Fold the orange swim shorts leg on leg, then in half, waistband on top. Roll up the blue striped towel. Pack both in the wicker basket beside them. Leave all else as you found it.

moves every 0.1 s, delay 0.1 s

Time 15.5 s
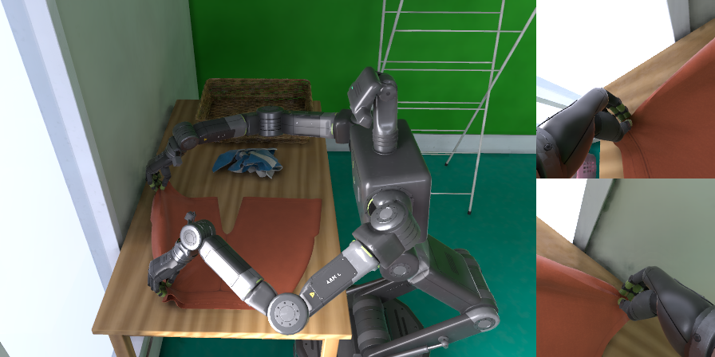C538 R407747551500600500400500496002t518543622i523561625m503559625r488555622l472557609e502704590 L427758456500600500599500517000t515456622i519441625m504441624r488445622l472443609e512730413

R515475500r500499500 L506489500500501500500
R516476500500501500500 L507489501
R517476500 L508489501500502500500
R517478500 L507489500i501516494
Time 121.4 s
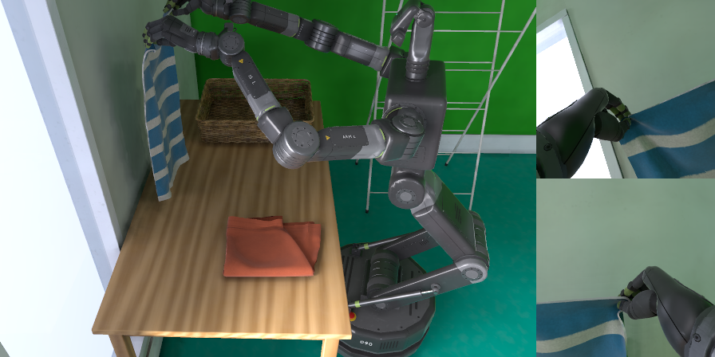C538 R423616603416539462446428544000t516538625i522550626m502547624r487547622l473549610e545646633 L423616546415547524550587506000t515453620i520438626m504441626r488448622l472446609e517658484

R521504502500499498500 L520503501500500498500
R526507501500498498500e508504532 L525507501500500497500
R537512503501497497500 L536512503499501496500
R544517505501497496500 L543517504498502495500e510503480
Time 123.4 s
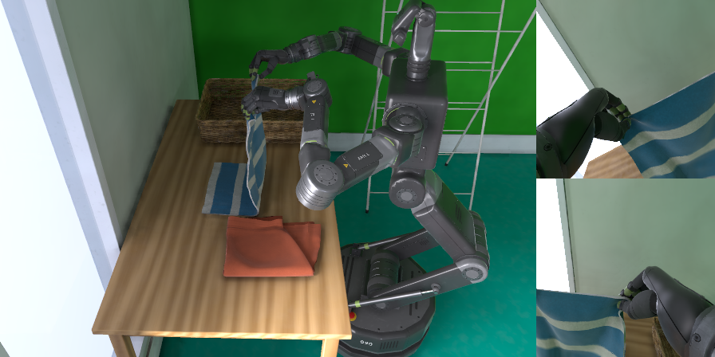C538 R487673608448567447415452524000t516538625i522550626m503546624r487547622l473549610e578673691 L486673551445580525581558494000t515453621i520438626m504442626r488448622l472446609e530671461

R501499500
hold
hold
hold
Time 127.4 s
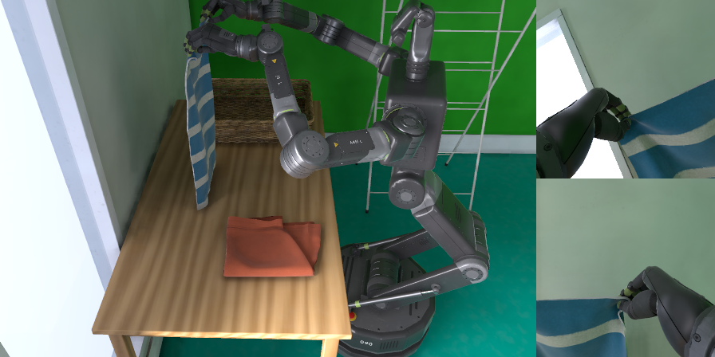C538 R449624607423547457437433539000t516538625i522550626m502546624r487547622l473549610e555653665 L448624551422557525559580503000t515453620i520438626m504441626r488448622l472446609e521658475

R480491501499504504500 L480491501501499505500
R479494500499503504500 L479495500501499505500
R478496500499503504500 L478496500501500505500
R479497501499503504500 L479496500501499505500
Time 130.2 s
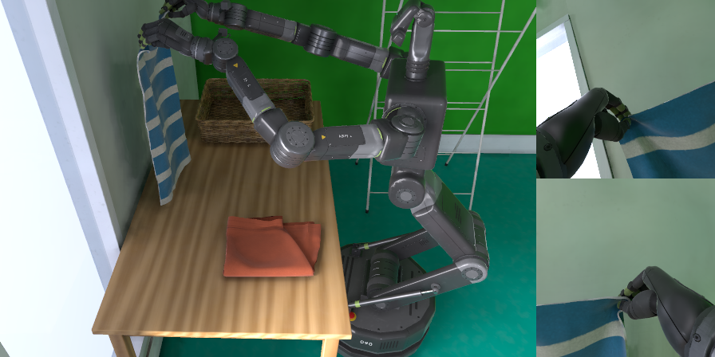C538 R418618608412533465453425547000t516538625i522550626m502547624r487547622l473549610e544648629 L417618551412541524543590507000t515453620i520438626m504441626r488448622l472446609e515661489

hold
hold
hold
hold
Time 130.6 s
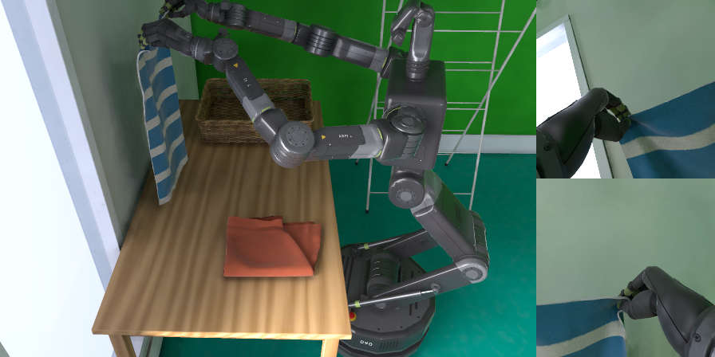C538 R418618608412533465453425547000t516538625i522550626m502547624r487547622l473549610e544648629 L417618551412541524543590507000t515453620i520438626m504441626r488448622l472446609e515661489

hold
hold
hold
hold
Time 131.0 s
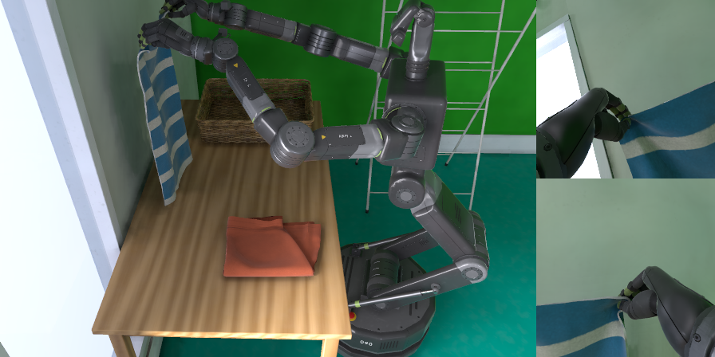C538 R418618608412533465453425547000t516538625i522550626m502547624r487547622l473549610e544648629 L417618551412541524543590507000t515453620i520438626m504441626r488448622l472446609e515661489

hold
hold
hold
hold
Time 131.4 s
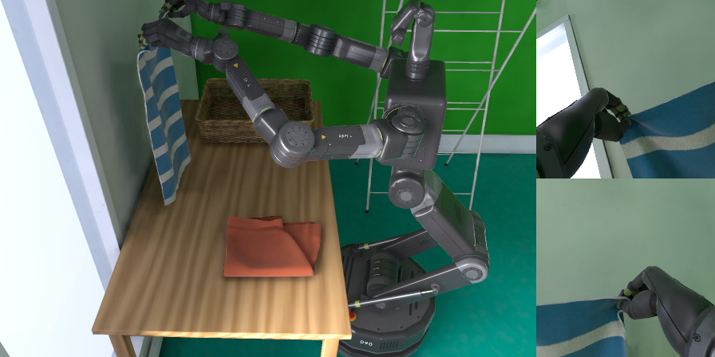C538 R418618608412533465453425547000t516538625i522550626m502547624r487547622l473549610e544648629 L417618551412541524543590507000t515453620i520438626m504441626r488448622l472446609e515661489

hold
hold
hold
hold
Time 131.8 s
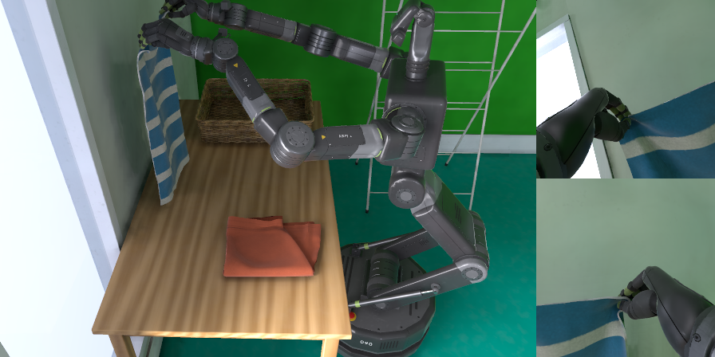C538 R418618608412533465453425547000t516538625i522550626m502547624r487547622l473549610e544648629 L417618551412541524543590507000t515453620i520438626m504441626r488448622l472446609e515661489

hold
hold
hold
hold
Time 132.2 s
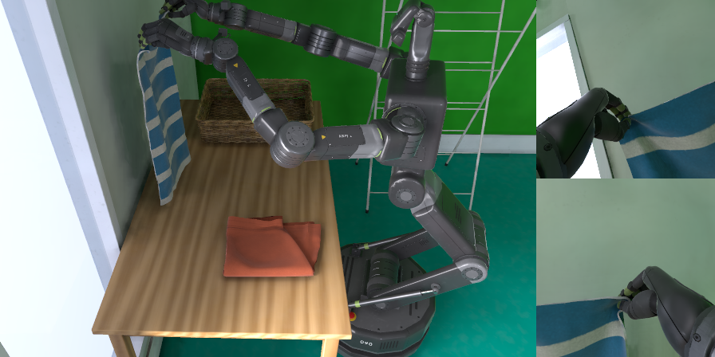C538 R418618608412533465453425547000t516538625i522550626m502547624r487547622l473549610e544648629 L417618551412541524543590507000t515453620i520438626m504441626r488448622l472446609e515661489

hold
hold
hold
hold
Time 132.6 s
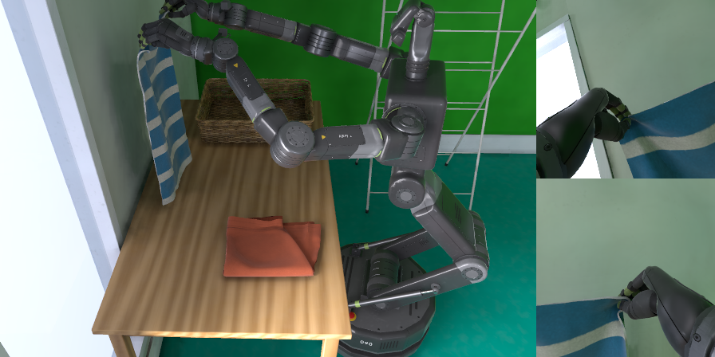C538 R418618608412533466453425547000t516538625i522550626m502547624r487547622l473549610e544648629 L417618551412541524543590507000t515453620i520438626m504441626r488448622l472446609e515661489

hold
hold
hold
hold
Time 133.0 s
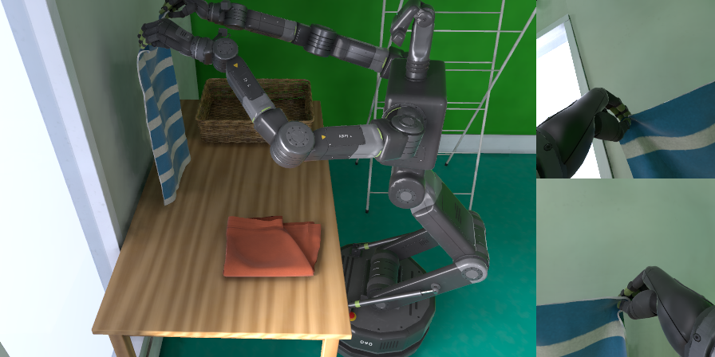C538 R418618608412533465453425547000t516538625i522550626m502547624r487547622l473549610e544648629 L417618551412541524543590507000t515453620i520438626m504441626r488448622l472446609e515661489

hold
hold
R504501501 L503500501
R506503501501499500500 L505502501
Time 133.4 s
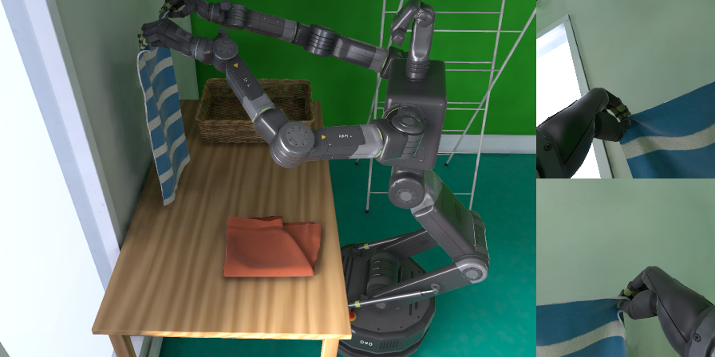C538 R418618608412533466453425547000t516538625i522550626m502547624r487547622l473549610e544648629 L417618551412541524543590507000t515453620i520438626m504441626r488448622l472446609e515661489

R507505502501499499500e502502515 L507504501500500499500
R508506502 L508505501
R509507502500499499500 L509505501500501499500
R510508501 L509506501
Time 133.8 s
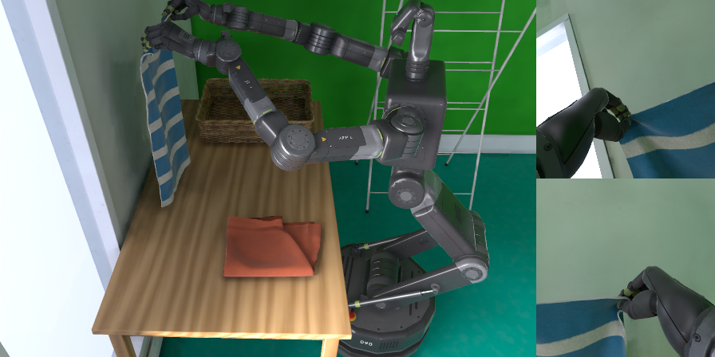C538 R420621608413534465452425546000t516538625i522550626m502547624r487547622l473549610e544649635 L419621551412542525544589507000t515453620i520438626m504441626r488448622l472446609e515662487

R510507501500499498500 L510507502499500498500
R511507502500499498500 L511508502499500498500
R512508502500499498500 L512507501
R513509502500499498500 L512507501500501498500
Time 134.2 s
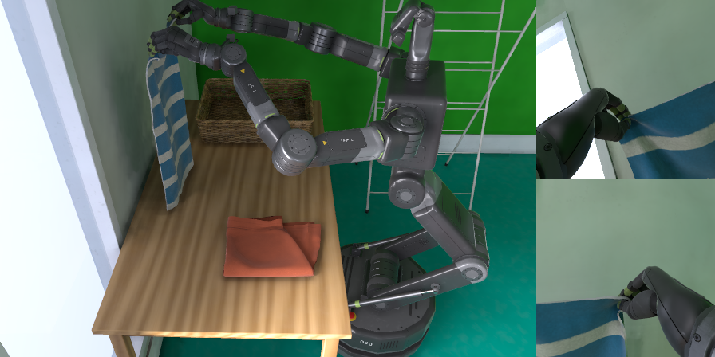C538 R424624608414537464450426545000t516538625i522550626m502547624r487547622l473549610e545652643 L423624551414544525547588507000t515453620i520438626m504441626r488448622l472446609e516664485

R513508501500498498500 L512507501
R512507501 L512508501499500498500
R512507501500498499500 L512508501499500498500
R513508502500498498500 L512507501499501498500e503499493
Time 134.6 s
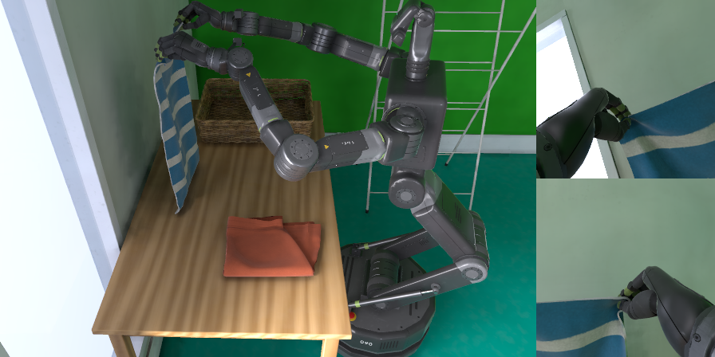C538 R428628608416539463447428544000t516538625i522550626m502547624r487547622l473549610e547655650 L427628551415546525549587506000t515453620i520438626m504441626r488448622l472446609e517666482

R513507501e505500513 L513506501500501498500
R513507501501499498500e507499513 L513505501500500498500
R513505501501499498500 L512505501500500497500
R512505501500499498500 L511504501
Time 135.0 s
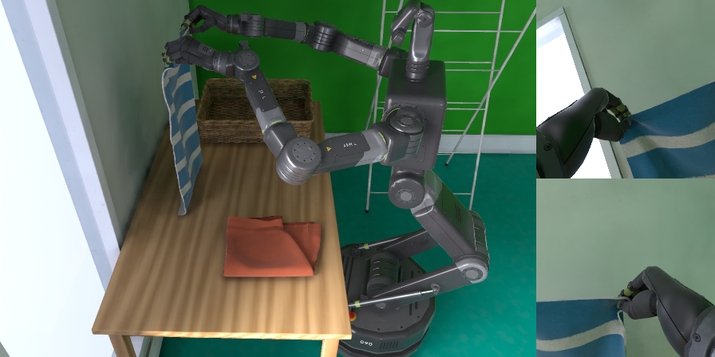C538 R432632608417541461445429543000t516538625i522550626m502547624r487547622l473549610e549655656 L431631551416548525551586505000t515453620i520438626m504441626r488448622l472446609e518666479

R510505501500499498500 L510505501499501498500
R509503501 L509503501
R508502501500499499500 L508502501499500499500
R508502501 L508502501500500498500
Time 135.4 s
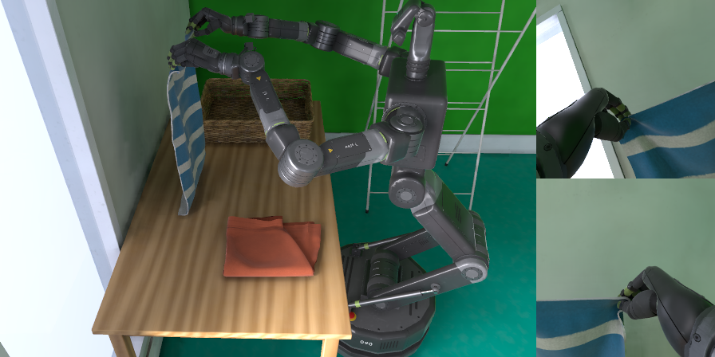C538 R437634608419543460442430542000t516538625i522550626m502547624r487547622l473549610e551656660 L435634551418551526554584504000t515453620i520438626m504441626r488448622l472446609e519666477

hold
L503499501500500500500
L502498501
hold
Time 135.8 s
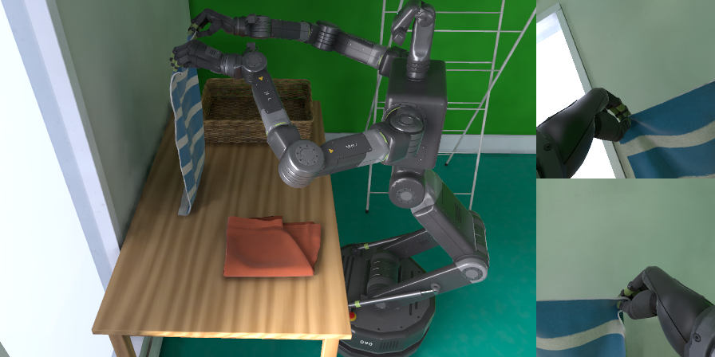C538 R438635608419543460442430542000t516538625i522550626m502546624r487547622l473549610e552657661 L437635551419552525555584504000t515453620i520438626m504441626r488448622l472446609e520666476

hold
hold
hold
R502497502 L502498502
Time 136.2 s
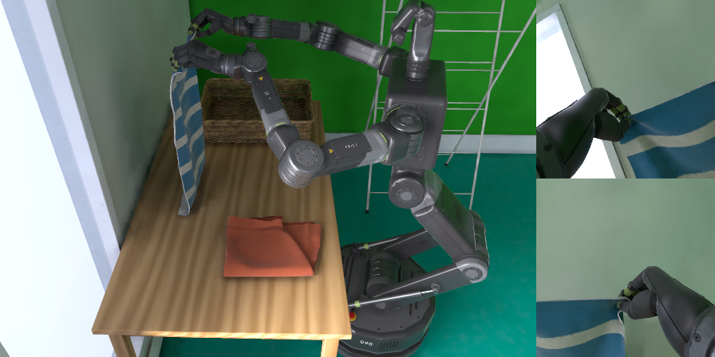C538 R438635608419543460442430542000t516538625i522550626m502546624r487547622l473549610e552657661 L437635551419552526555584504000t515453620i520438626m504441626r488448622l472446609e520666476

hold
hold
hold
hold
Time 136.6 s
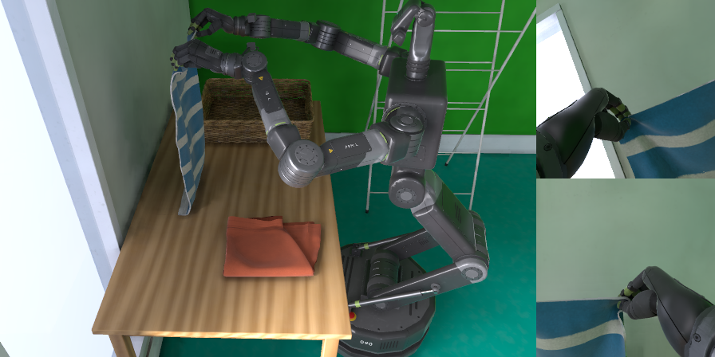C538 R438635608419543460442430542000t516538625i522550626m502546624r487547622l473549610e552657661 L437634552419552526555584504000t515453620i520438626m504441626r488448622l472446609e520666476

hold
hold
R502499501
R505502501500499499500 L505502500500500499500
